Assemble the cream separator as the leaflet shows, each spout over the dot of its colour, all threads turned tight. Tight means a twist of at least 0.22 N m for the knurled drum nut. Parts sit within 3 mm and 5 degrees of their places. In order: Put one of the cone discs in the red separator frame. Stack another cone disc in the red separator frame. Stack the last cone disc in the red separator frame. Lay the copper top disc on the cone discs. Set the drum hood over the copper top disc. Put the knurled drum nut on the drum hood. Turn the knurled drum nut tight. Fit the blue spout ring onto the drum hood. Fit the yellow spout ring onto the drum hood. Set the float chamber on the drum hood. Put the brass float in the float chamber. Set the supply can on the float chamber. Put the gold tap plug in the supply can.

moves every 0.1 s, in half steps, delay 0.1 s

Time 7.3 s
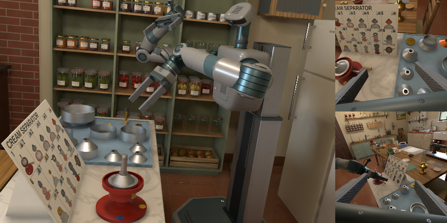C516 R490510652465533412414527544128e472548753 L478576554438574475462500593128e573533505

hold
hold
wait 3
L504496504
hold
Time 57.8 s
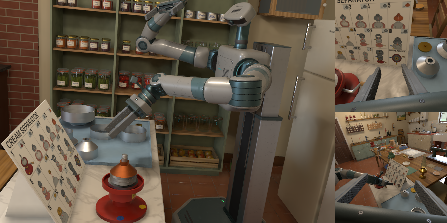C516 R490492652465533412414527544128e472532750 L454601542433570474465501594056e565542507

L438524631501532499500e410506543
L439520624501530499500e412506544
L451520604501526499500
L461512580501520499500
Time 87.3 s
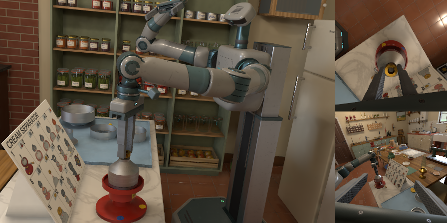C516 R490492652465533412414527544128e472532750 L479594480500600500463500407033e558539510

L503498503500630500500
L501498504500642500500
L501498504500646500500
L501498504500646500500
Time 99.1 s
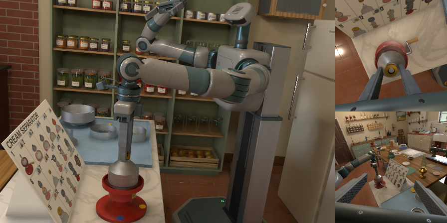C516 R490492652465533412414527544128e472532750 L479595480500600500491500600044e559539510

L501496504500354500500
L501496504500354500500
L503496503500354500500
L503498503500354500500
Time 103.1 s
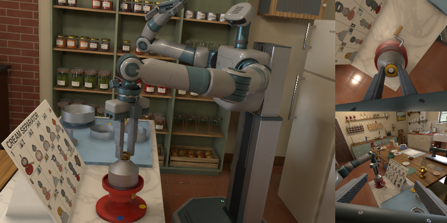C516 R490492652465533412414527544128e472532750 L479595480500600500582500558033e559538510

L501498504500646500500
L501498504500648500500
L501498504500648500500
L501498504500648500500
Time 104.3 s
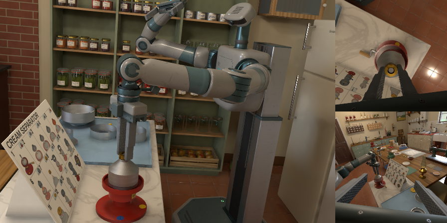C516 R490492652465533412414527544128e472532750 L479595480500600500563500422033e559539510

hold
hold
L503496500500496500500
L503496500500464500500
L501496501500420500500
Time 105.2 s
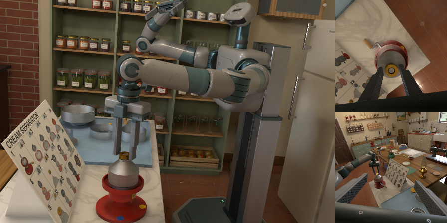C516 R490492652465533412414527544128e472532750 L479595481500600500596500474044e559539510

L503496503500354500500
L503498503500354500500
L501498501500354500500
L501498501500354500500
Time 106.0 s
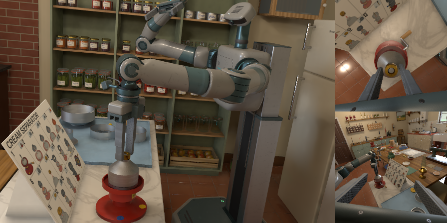C516 R490492652465533412414527544128e472532750 L479595481500600501523499597044e558539510

L503498503499354499500e494496506
L501498504500354500500
L503496503499354501500
L501494501499354501500
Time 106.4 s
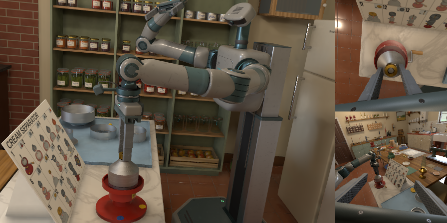C516 R490492652465533412414527544128e472532750 L479596481500600500446500584044e559539510

L503496503500354500500
L501496504500354500500
L501498504500352500500
L501498504500352500500
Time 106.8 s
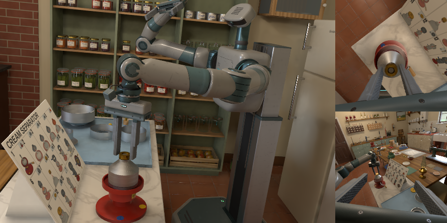C516 R490492652465533412414527544128e472532750 L479595481500600500402500519044e559539510

L503498503500354500500
L501496501500354500500
L501496501500354500500
L501496501500356500500
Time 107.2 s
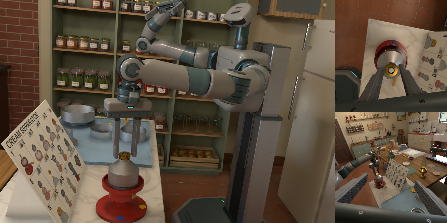C516 R490492652465533412414527544128e472532750 L479595481500600500418500442044e559540510

L503496503500390500500
L503496503500432500500
hold
L503496503500490500460
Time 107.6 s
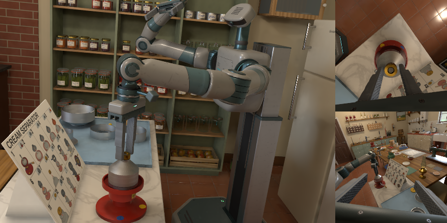C516 R490492652465533412414527544128e472532750 L479595480500600500463500407044e559540510

L503496503500498500460
L501496504500500500460
hold
L501496504500504500500
L501498504500536500500
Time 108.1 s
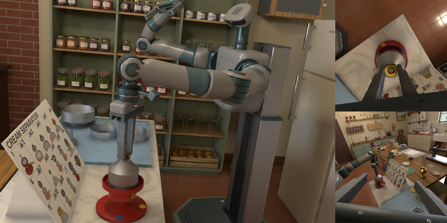C516 R490492652465533412414527544128e472532750 L479595481500600500465500406033e559540510

L501498504500580500500
L503498503500616500500e489492503
L503498503500636500500
L503498503500642500500
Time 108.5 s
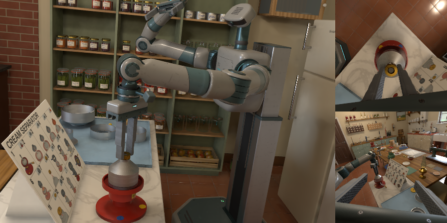C516 R490492652465533412414527544128e472532750 L479595481500600500430500429033e559539510

L503498503500644500500
L501498504500644500500
L501498504500644500500
L501498504500644500500
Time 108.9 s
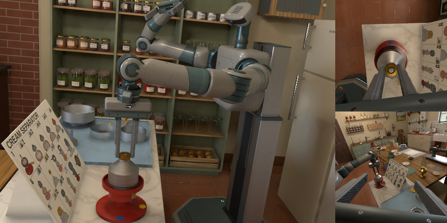C516 R490492652465533412414527544128e472532750 L479595481500600500400500499033e559539510

L501498504500644500500
L501498504500644500500
L503498503500646500500
L503498503500646500500
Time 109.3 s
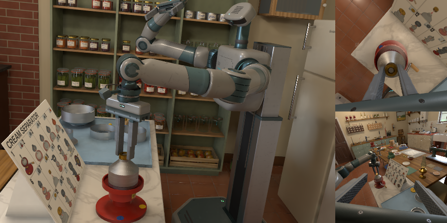C516 R490492652465533412414527544128e472532750 L479595481500600500429500571033e559539510

L503498503500646500500
L503498503500644500500
L501498504500644500500
L501498504500644500500
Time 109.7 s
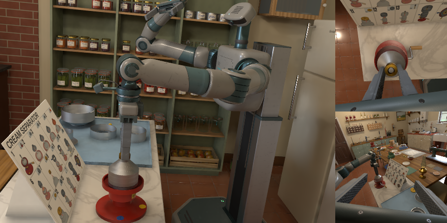C516 R490492652465533412414527544128e472532750 L479596481500600500501500600033e559539510

L501498504500644500500
L501498504500644500500
L501498504500644500500
L501498504500646500500
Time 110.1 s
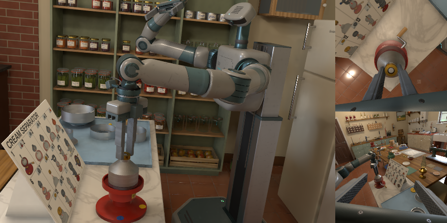C516 R490492652465533412414527544128e472532750 L479596481500600500572500570033e559539510

L503498503500644500500e491494503
L503498503500626500500
L503498503500600500500
L501498504500580500500
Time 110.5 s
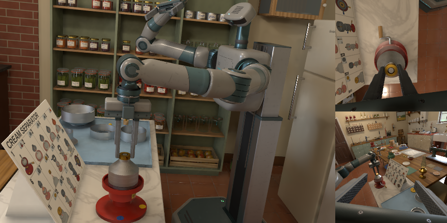C516 R490492652465533412414527544128e472532750 L479596481500600500600500502033e559539510

L501498504500568500500
L501498504500566500500
L501498504500564500500
L501498501500550500500
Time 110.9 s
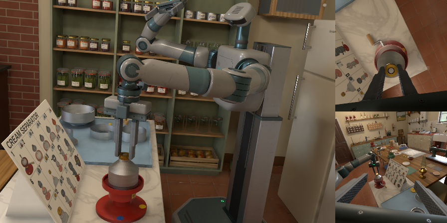C516 R490492652465533412414527544128e472532750 L479596481500600500595500469033e559539510

hold
hold
hold
hold
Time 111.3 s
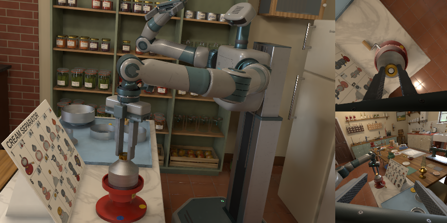C516 R490492652465533412414527544128e472532750 L479596481500600500587500450032e559539510

hold
L501498501500514500500
L501498501500524500500
L501498501500524500500
hold
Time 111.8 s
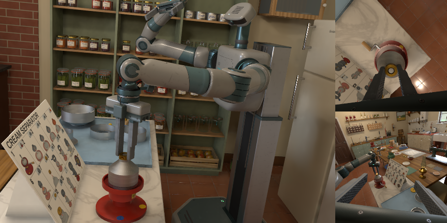C516 R490492652465533412414527544128e472532750 L479596481500600500583500444032e559539510

hold
hold
hold
L500498503499502501514
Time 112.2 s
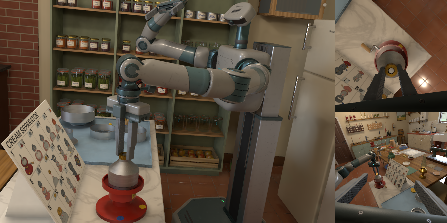C516 R490492652465533412414527544128e472532750 L479596481500600500581500441032e559539510

hold
hold
L503496503500502500500
L503492503
L503472503
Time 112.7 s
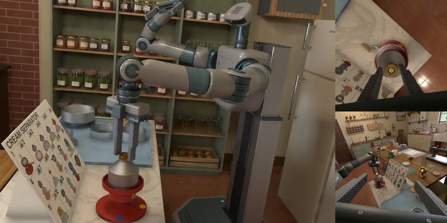C516 R490492652465533412414527544128e472532750 L479596480500600500580500440046e559539510

L503450509500500500480
L505434534504494499500
L509436567509488497500
L510462602514482497500
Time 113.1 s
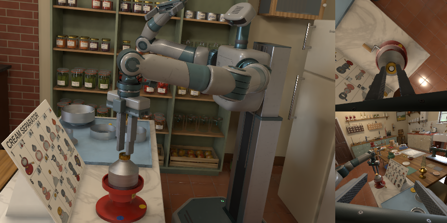C516 R490492652465533412414527544128e472532750 L479589483500600501581501441026e559535510

L513492627518476496500
L514516643521474496500
L515528650524472496500e527524488
L517532652524472496500
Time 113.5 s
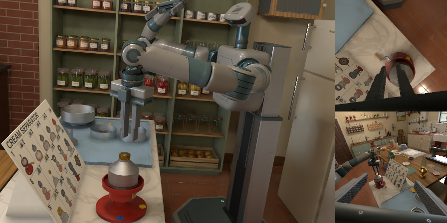C516 R490492652465533412414527544128e472532750 L481588502501600510588504452026e563538508

L517532654524472496500
L515532656524472496500
L514530654525472497500
L514530654527472496500
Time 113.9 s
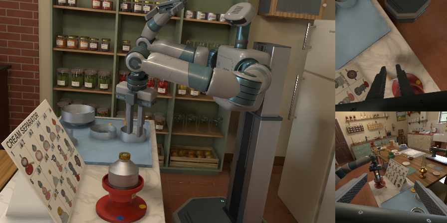C516 R490492652465533412414527544128e472532750 L483593525500598522594507466026e567542507

L514530654527472496500e507524499
L514530654527472496500e501524499
L514532654524472496500e500522500
L513530653524472496500e496522501
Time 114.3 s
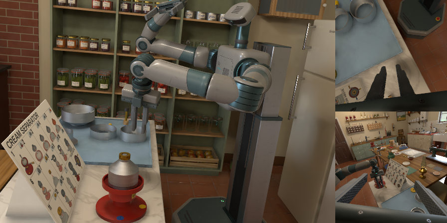C516 R490492652465533412414527544128e472532750 L485598549498594534598509482026e569545506

L513530653524472496500
L513530653525472497500
L513530653527472496500
L513530653525472497500
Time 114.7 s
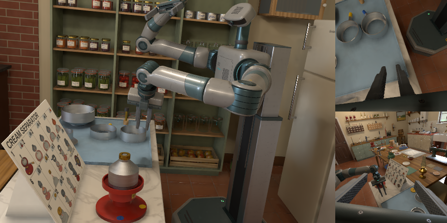C516 R490492652465533412414527544128e472532750 L486603572493589544600508498026e567549506

L511530651525472497500
L511530651524472496500e469530514
L511528651524472496500
L511528649524472496500
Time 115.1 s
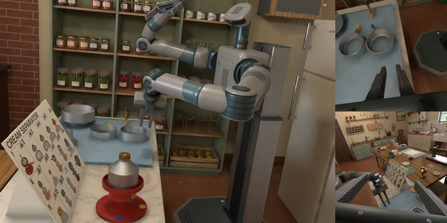C516 R490492652465533412414527544128e472532750 L488608596488583554599505514026e563554508

L510526642523474497500
L509522620521478499500
L508516593516484499500
L506510558511490500500
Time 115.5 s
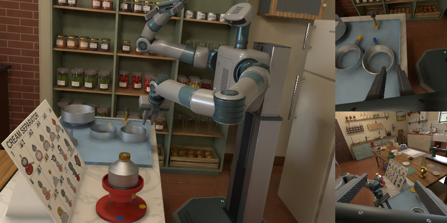C516 R490492652465533412414527544128e472532750 L489612617481577560596501528026e557559512

hold
hold
hold
hold
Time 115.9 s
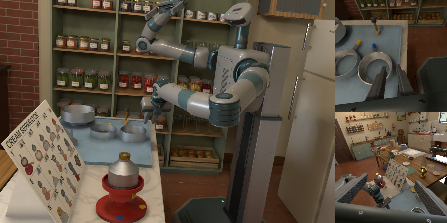C516 R490492652465533412414527544128e472532750 L490613622479575563595500531026e556560513

L500498503
hold
L498506510
L494520520e479506513
L491538534
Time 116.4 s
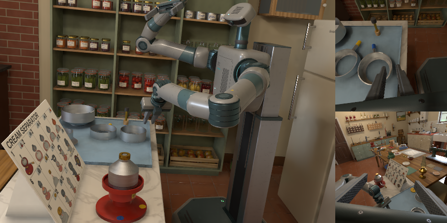C516 R490492652465533412414527544128e472532750 L489614622479575563595500531026e555561513

L487550544
L488554545
L490548541
L491540534
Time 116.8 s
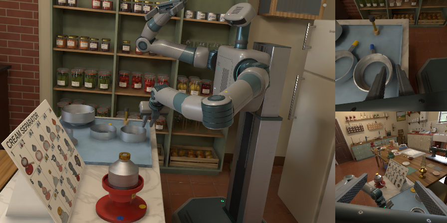C516 R490492652465533412414527544128e472532750 L487622629480575563595500531026e549566517

L494530525500498500500
L496520518
hold
hold
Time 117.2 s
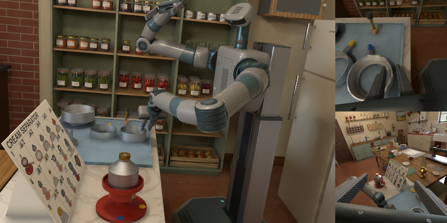C516 R490492652465533412414527544128e472532750 L486627633479575563595500531026e546569520

hold
L501498501
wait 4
L501498499
hold
hold
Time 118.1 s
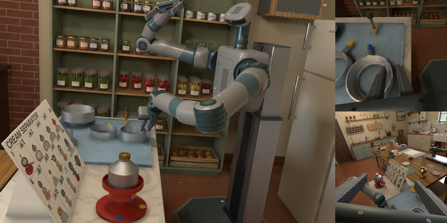C516 R490492652465532412414527544128e472532750 L486627633479575563595500532026e546569520

hold
hold
L501500501500500500474
hold
hold
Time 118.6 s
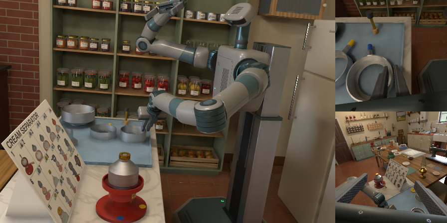C516 R490492652465532412414527544128e472532750 L486627633479575563595500532003e546569520

hold
L503486500
L503462500
L500428494499498501500
L496396484499492501500e502442487
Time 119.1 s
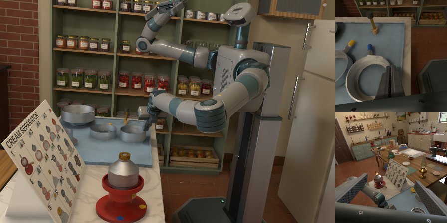C516 R490492652465533412414527544128e472532750 L486624633479575563595499532003e546566520

L492386463499480501500e519434476
L488390439500468500500e539438468
L484412421501458501500e556450462
L480434408501452501500e565460458
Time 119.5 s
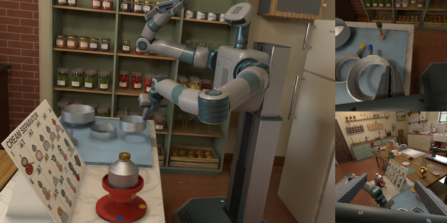C516 R490492652465532412414527544128e472532750 L484608626473576559590500543003e551556515

L480454405501450501500
L478466404501448501500
L478472404500448503500
L480476402499448501500
